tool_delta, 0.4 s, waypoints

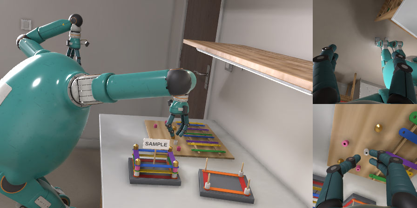R 138 476 1383, 0 100 0, 83 0 56, 19, tips 0 -19 145, 12 18 147, -12 18 146. L -416 301 1816, 0 100 -1, 57 -1 -82, 126, tips 0 75 145, 12 -74 147, -12 -74 147. Base. Camera 537, 3 25 97, 99 -11 0

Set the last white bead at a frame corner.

R500502534500500500501t500500500i500500500m500500500 L500500500
